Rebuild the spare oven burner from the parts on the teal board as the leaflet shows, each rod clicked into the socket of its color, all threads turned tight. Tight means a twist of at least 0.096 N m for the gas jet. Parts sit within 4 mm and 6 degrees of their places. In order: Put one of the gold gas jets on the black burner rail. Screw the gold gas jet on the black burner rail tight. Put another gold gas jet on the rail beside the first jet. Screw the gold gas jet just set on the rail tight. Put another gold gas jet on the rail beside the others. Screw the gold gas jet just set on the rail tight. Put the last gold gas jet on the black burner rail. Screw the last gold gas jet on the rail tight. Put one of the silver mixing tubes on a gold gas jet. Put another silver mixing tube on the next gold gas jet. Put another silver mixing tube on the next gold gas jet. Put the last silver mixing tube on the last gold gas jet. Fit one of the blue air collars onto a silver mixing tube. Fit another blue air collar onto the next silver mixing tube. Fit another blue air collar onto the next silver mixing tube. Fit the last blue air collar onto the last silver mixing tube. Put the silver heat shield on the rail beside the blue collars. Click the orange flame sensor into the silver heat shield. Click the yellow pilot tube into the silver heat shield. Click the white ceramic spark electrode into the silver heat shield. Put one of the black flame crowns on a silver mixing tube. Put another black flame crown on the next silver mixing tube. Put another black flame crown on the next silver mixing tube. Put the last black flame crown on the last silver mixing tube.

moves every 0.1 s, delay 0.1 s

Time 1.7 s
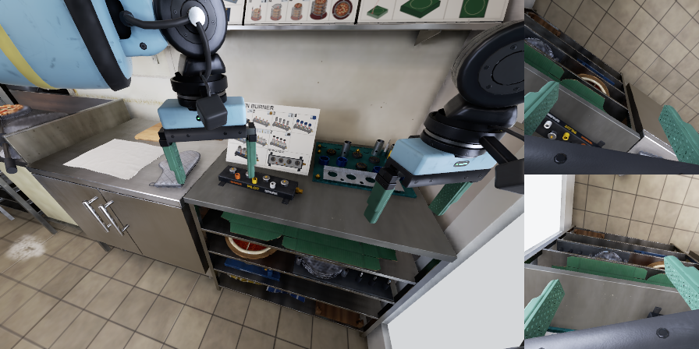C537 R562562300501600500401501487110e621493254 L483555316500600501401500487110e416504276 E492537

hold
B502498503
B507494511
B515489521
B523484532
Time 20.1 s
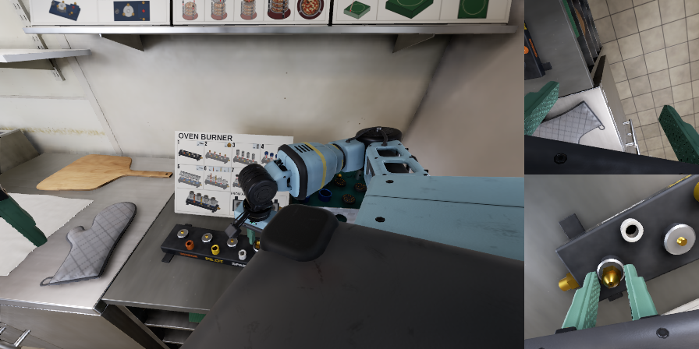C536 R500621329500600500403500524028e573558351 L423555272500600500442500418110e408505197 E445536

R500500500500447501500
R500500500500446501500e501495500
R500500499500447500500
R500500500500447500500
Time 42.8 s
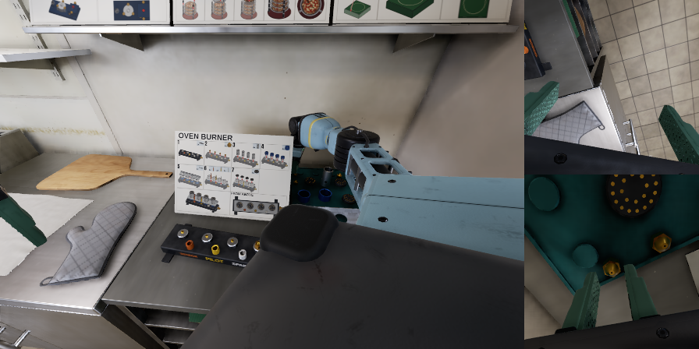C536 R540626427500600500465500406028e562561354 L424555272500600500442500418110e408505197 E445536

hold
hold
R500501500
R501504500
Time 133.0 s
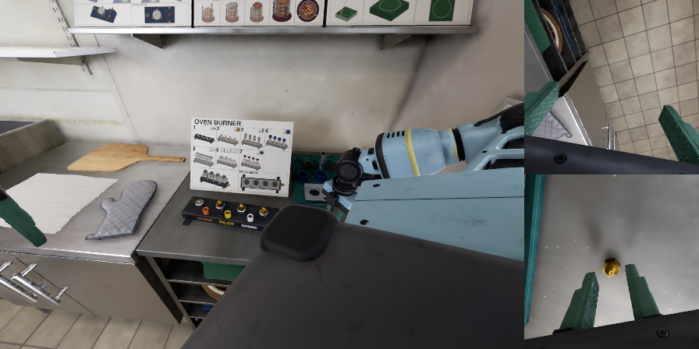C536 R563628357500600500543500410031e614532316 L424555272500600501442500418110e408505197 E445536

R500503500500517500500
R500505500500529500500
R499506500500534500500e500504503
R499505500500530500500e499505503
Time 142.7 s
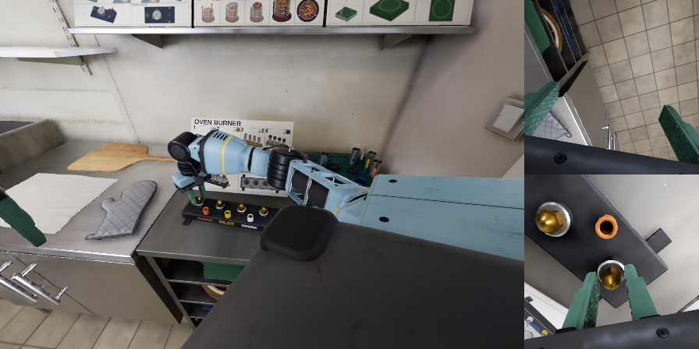C536 R445621374499600500448500415028e519570350 L423555272500600501442500418110e408505197 E445536

R500501500500447500500
R500500500500447500500
R500499500500447500500
R500499500500447500500e501494502
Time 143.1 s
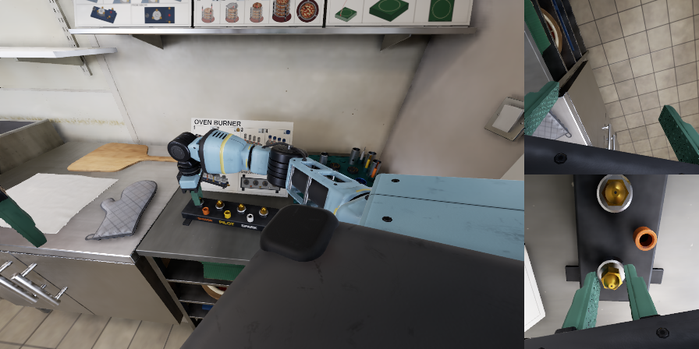C536 R445621374500600500525500403028e519569350 L423555272500600500442500418110e408505197 E445536

R500500500500447500500
R500500500500447500500
R500499501500447500500
R500500501500447500500
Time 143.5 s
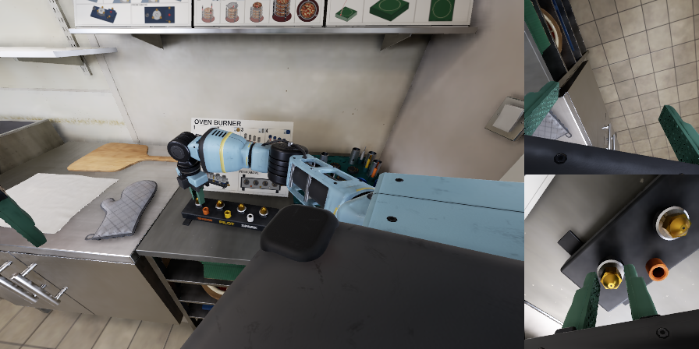C536 R445620374500600500587500451028e519567351 L424555272500600500442500418110e408505197 E445536

R500500500500447500500e501495501
R500500500499447500500
R500500500499451500500
R500501499500469500500
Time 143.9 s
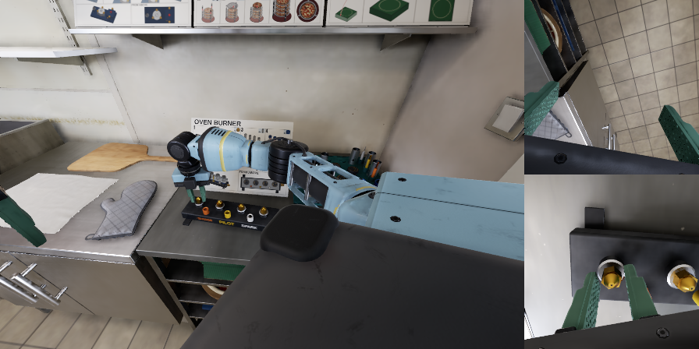C536 R445621374500600500596500528028e519566351 L423555272500600501442500418110e408505197 E445536

hold
hold
R500499501500500500472
hold
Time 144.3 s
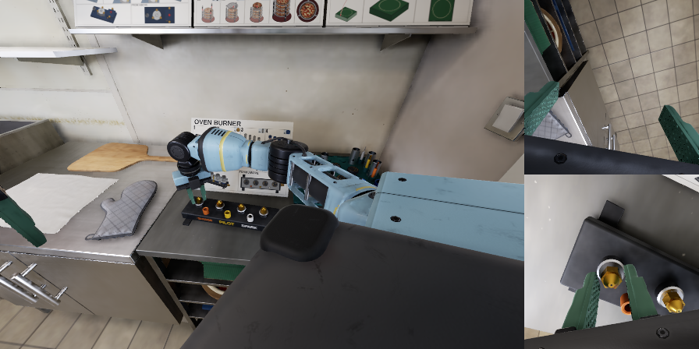C536 R445621374500600500589500545026e519566351 L424555272500600500442500418110e408505197 E445536

hold
R501500500
hold
hold
R501500500500523500500
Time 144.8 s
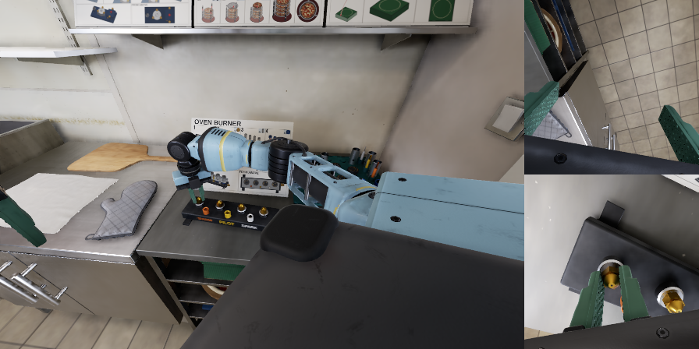C536 R445621374500600500589500546018e519566351 L424555272500600500442500418110e408505197 E445536

R501500500500545500500
R501500500500553500500e501500500
R501500500500553500500
R501500500500554500500
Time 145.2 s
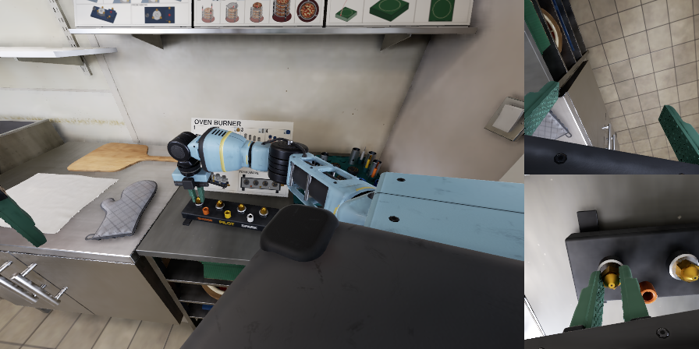C536 R445621374500600500597500474018e519567351 L423555272500600501442500418110e408505197 E445536

R501500500500554500500
R501500499500553500500
R501500499500553500500e500501500
R501500499500554499500
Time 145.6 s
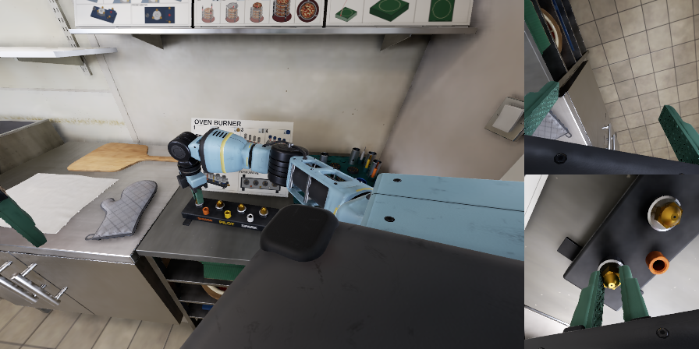C536 R445621374499600500548500412018e520568351 L423555272500600500442500418110e408505197 E445536

R501500499500554499500
R500500499500553499500
R500500499500553499500
R500500499500554500500e500502500
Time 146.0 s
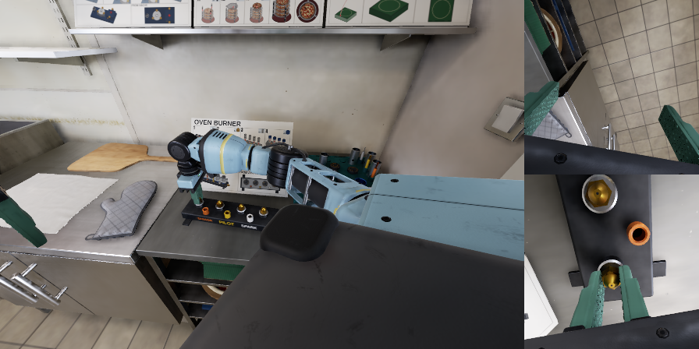C536 R445621374499600500469500405018e519570350 L423555272500600500442500418110e408505197 E445536

R500500499500554500500
R500500499500553499500
R500500499500553499500
R500500499500553500500
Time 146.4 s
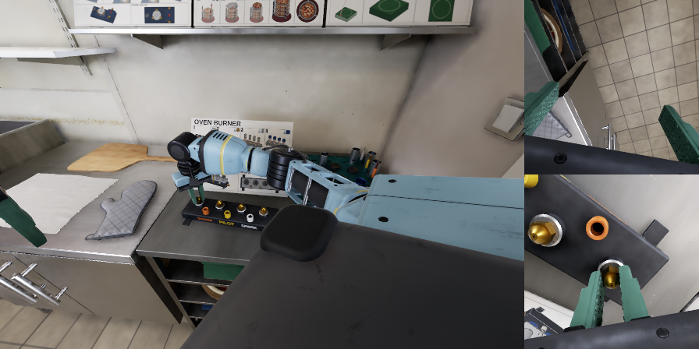C536 R445621374499600500410499457018e519572349 L423555272500600500442500418110e408505197 E445536

R500500500500553500500e499502499
R500500500500554499500
R500500500500554500500
R500500500500553500500
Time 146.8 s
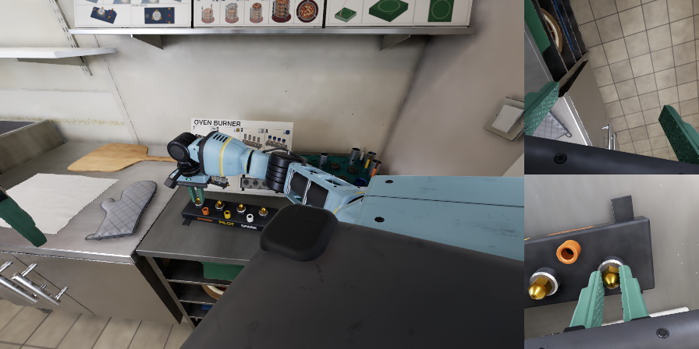C536 R445621374499600500407499536018e518574349 L423555272500600500442500418110e407505197 E445536

R500500500500553499500e498503499
R500500500500554500500
R500500500500554500500
R500500500500553500500
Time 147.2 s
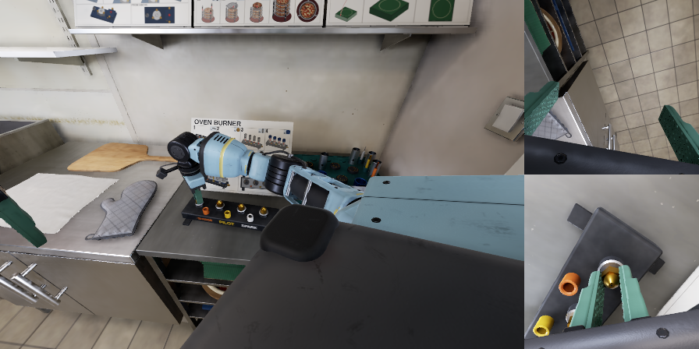C536 R445621374499600500462500592018e518576348 L424555272500600500442500418110e408505197 E445536

R500500500500549500510e499503498
R500500500500531500500
R500500500500511500500
hold
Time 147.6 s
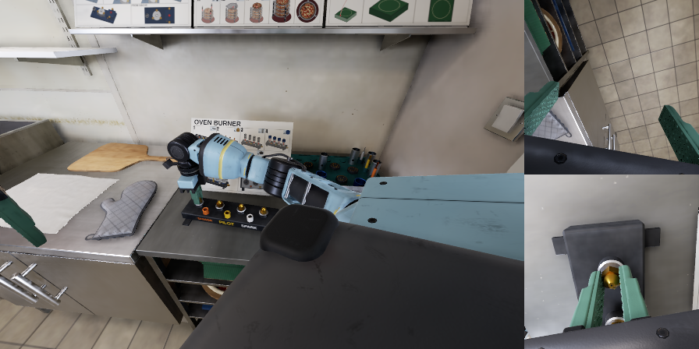C536 R445621374499600500509500600018e517577348 L423555272500600500442500418110e408505197 E445536

hold
R500500500500500500500
R500499500500497500500
R500499500500478500500
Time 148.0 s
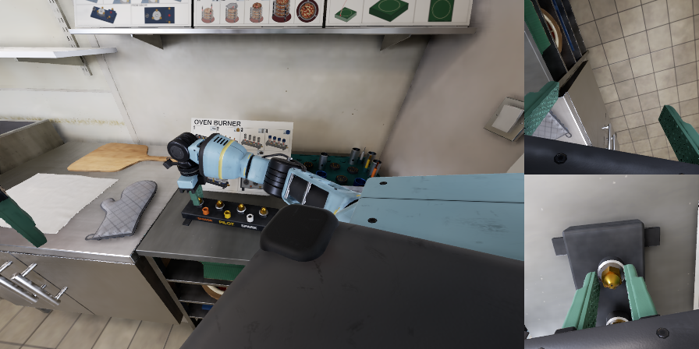C536 R445621374499600500507500600028e517577348 L423555272500600500442500418110e408505197 E445536

R500500500500457500500
R500500500500448500500
R500500500500447500500
R500500500500447500500e502493503
